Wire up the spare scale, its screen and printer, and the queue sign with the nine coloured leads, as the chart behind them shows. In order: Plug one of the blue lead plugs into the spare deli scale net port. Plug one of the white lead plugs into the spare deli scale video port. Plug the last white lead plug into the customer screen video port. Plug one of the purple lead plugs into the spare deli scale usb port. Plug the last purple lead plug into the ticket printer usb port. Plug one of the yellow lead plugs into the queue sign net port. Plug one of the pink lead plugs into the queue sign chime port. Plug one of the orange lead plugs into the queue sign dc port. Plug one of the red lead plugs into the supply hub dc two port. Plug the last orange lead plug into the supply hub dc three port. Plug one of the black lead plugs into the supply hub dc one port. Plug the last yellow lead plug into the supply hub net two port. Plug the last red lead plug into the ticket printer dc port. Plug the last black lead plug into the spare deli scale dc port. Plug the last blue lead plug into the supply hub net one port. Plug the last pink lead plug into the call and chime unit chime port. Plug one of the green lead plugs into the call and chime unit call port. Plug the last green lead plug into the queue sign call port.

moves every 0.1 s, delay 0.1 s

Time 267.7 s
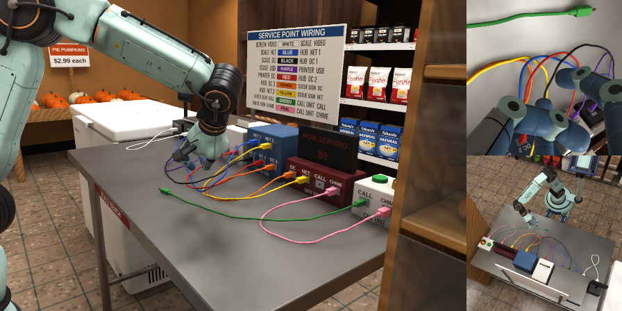C516 R475561450475580554466440573031t500529602i518510647m481510646e411479405

R464509516500482500500
R466510515500482500500
R479517511500484500500
R491522505500487500500
R498515502500492500500
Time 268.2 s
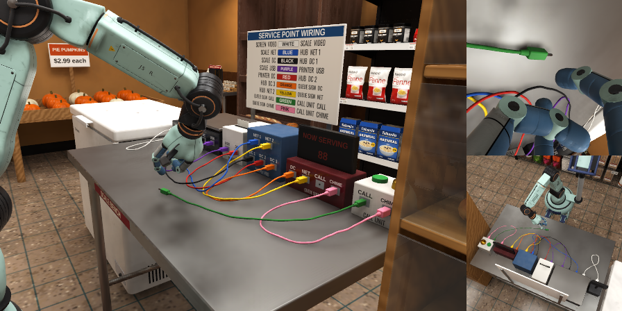C516 R457568457459581542443441558031t500529602i518510647m481510646e408479407

R500505500
hold
hold
R498509501
R496518502500499500500
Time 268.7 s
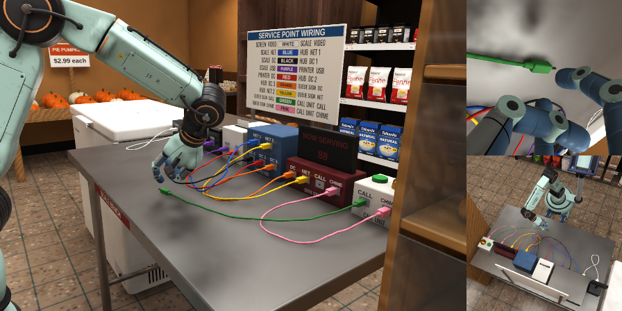C516 R456572458456581539439441554031t500529602i518510647m481510646e411480409

R497521502
R498518501
R499510500
R500503500
hold
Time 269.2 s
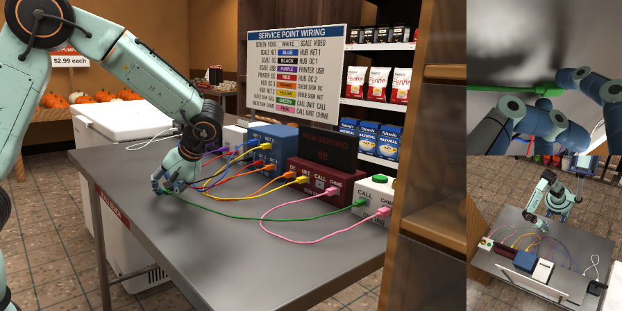C516 R455580458456581539439441553031t500529602i518510647m481510646e415482410

hold
Ri492495500m509496500
Ri483490490m518491490
Ri483490490m517490490
Ri483491489m517491489
Ri481495488m518495488
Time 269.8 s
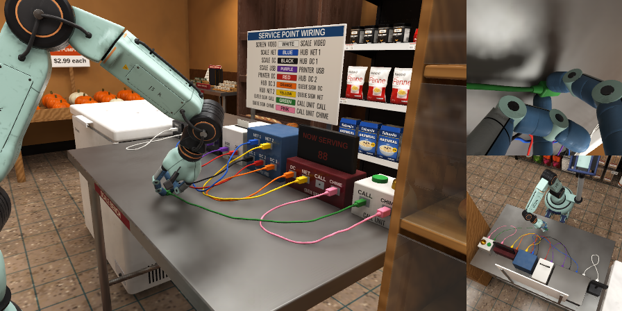C516 R455580458456581539439441553019t500529602i511503644m489503643e415482410

Ri480497488m519497488
Rt500499499m519498489
Rt500499498i481498489
hold
hold
hold
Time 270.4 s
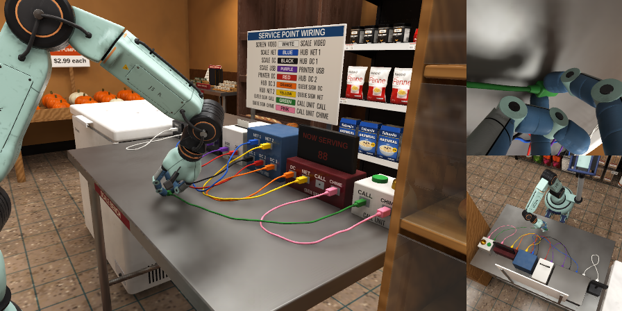C516 R455580458456581539439441553017t500528600i511502643m489501642e415482410

R504488498500502500500
R509476496500504500500
R515474494500509500500
R521477494500515500500
R524480493500518501500
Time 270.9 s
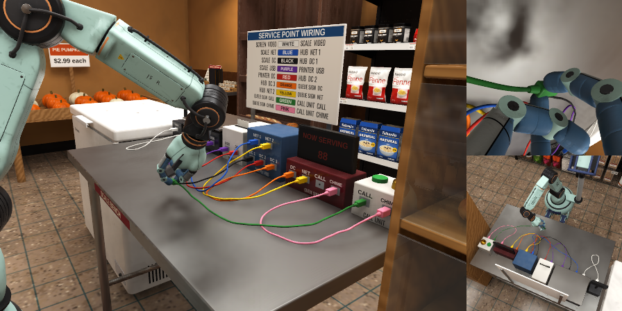C516 R460571456461581543445441559017t500528600i511502643m489501642e412480408

R526483491500518500500
R528489490500518500500
R530493488500518500500
R531495487500518500500
R530495488500518500500
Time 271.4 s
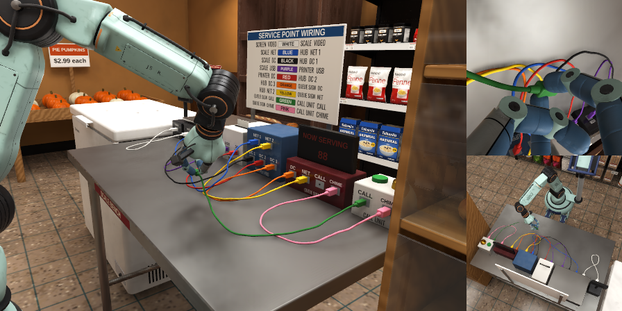C516 R476564451477581554469441575017t500528600i511502643m489501642e411480406

R530495488500518500500
R530495488500518499500
R530496488500518499500
R530496488500518500500
R530497488500518500500
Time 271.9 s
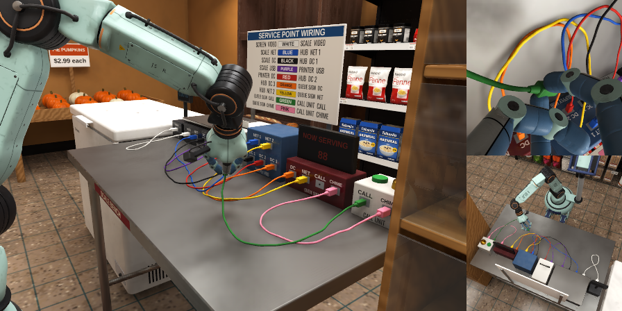C516 R493561445497581559496441581017t500528600i511502643m489501642e414481405

R530500487500518499500
R530501488500518499500
R530502488500518500500
R530503488500518500500
R530504488499518499500
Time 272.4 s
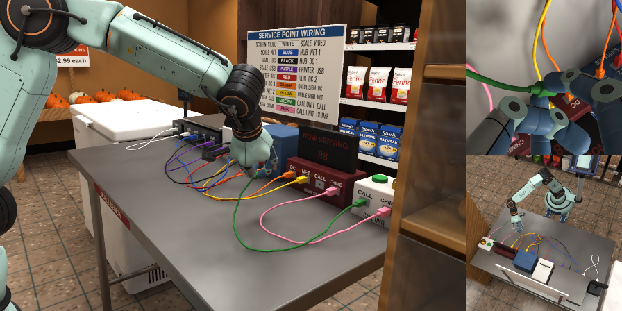C516 R511562438516581557524441577017t500528600i511502643m489501642e419482403

R531504488499519499500
R531503489500519499500
R530503490500518500500
R529504493500518499500
R529506503500518499500
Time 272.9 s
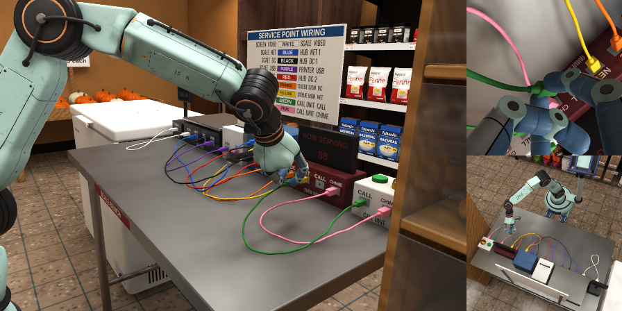C516 R528564432534581547549442565017t500528600i511502643m489501642e424485403

R527507513500518499500
R524508517500517500500
R521506517500515499500
R513503511500509499500
hold
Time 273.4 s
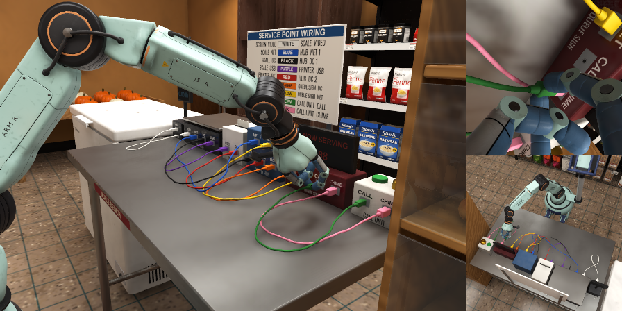C516 R542567438547581535566441547017t500528600i511502643m489501642e430490407

hold
hold
R498505508500499498500
R496510516501497497500
R496510517502496497500
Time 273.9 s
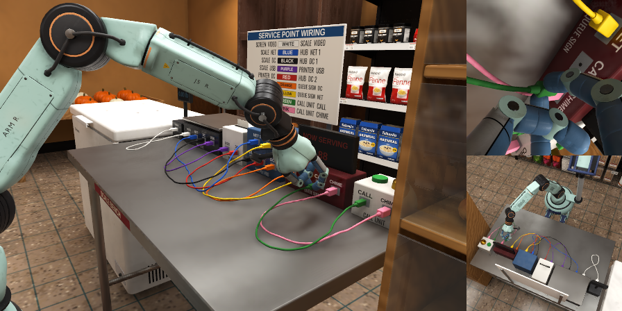C516 R542569441549580535564440547017t500528600i511502643m489501642e430490407

R497508515502497497500
R500505510
R503502506
R504500505
R504500504
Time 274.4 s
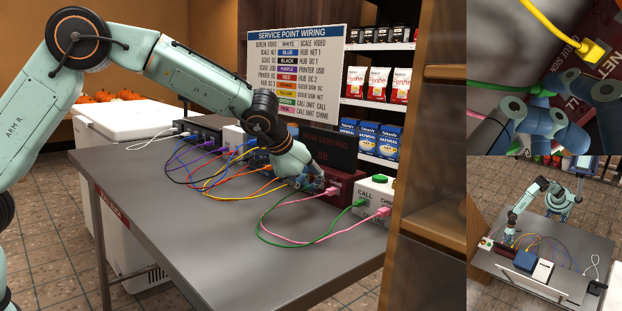C516 R542572448550577539561437548017t500528600i511502643m489501642e431491409

R505500504
R506500504
R506500504
R505500503
R504500502
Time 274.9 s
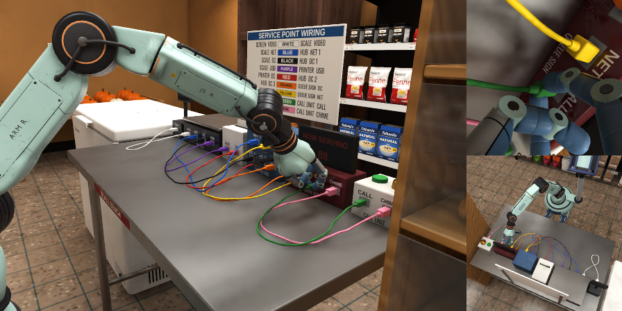C516 R545571449550577539561437548017t500528600i511501642m489500642e433493410

hold
hold
hold
R505500504500501500500
R508500507500503500500
R510500507500504500500
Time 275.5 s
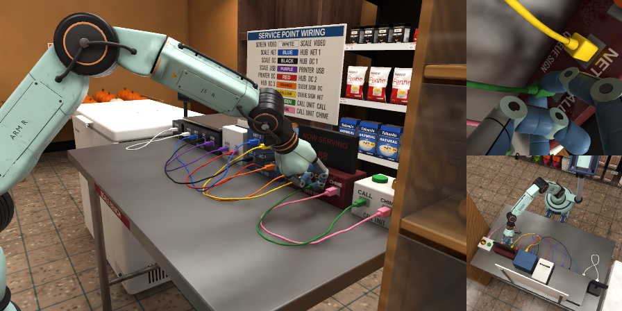C516 R546571450550577538561437548017t500528600i511500642m489499641e434493410

R510501507500504500500
R508501506
R506502505
hold
hold
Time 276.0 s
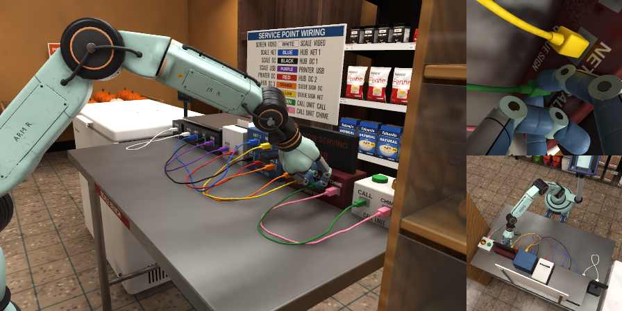C516 R548571452552578536564437545019t500528600i511495640m489495639e436495411

R501501501
R499501499
R497501498
R496501498
hold
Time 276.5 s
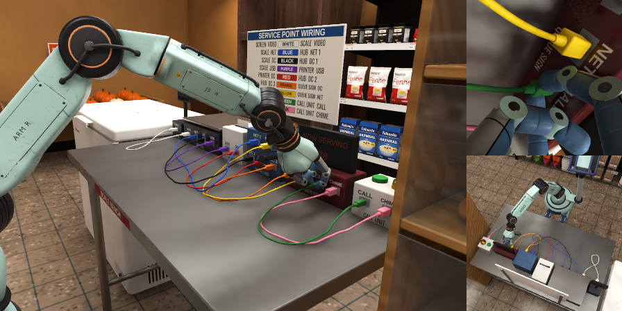C516 R547571451552578536563437545018t500528600i511498641m489498641e435494411

R499500499
hold
hold
Rt500501502i500503498m500502498
Rt500500499i508505499m492505499
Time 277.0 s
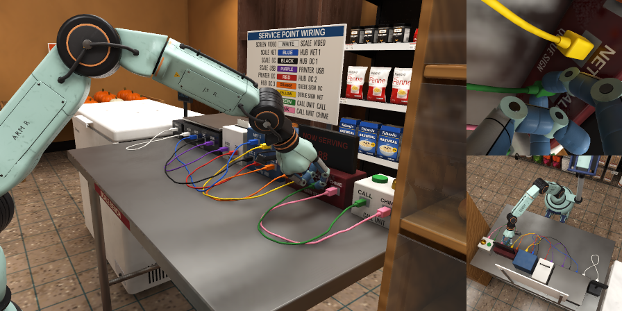C516 R547571451552578536563437545017t500528601i511500642m489500642e434494411

Rt500500499i508505499m492505499
Ri508504498m492504498
Ri506505502m494506502
Rt500500501i501504505m499505505
Ri497502504m504502504
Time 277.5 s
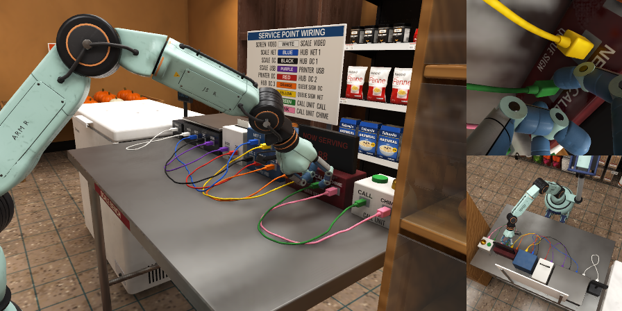C516 R546571451552578536563437545033t500528600i521507641m479508641e434494411

Rt500500502i497502503m503501503
Ri498501502m502501502
hold
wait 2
R491493494
R482485487
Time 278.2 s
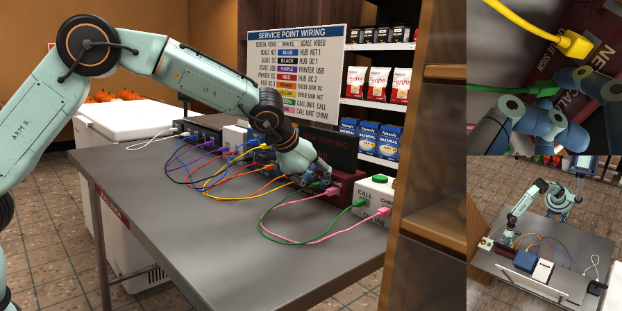C516 R546571451552578536563437545031t500528602i518510646m482510646e434494411

R475478483
R471476480
R470475479
R470474479
R472475480
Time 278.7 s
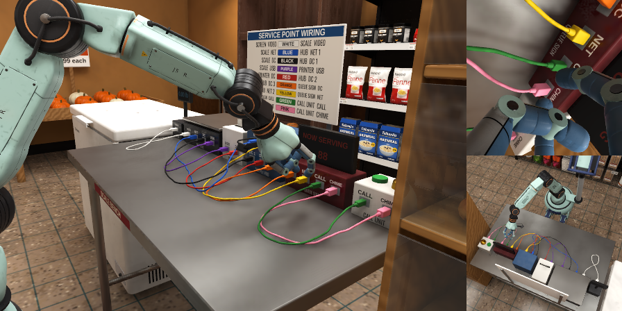C516 R533560441552577536563436545031t500528602i518510646m482510646e419483407

R474478481
R479483485
R485487489
R493493495
hold
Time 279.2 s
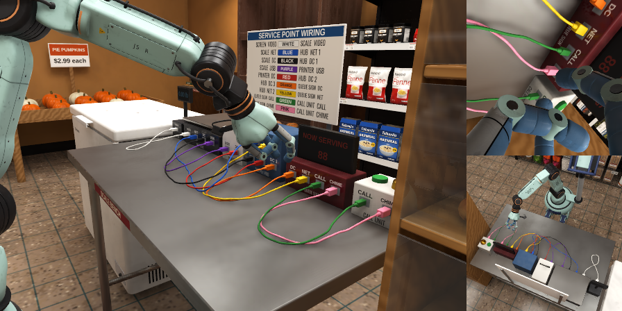C516 R520549432552577536563437545031t500528602i518510646m482510646e405477404

hold
hold
R499500500
hold
hold
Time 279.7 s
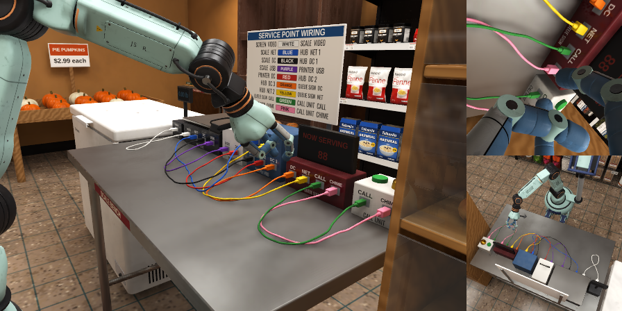C516 R520549432552578536563437545031t500528602i518510646m482510646e404477404

hold
hold
hold
hold
hold
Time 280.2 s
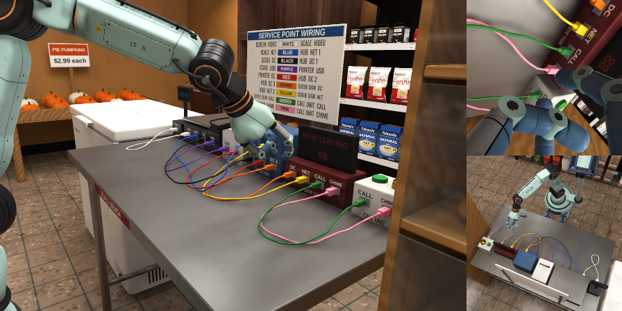C516 R520549432552578536563437545031t500528602i518510646m482510646e404477404

done
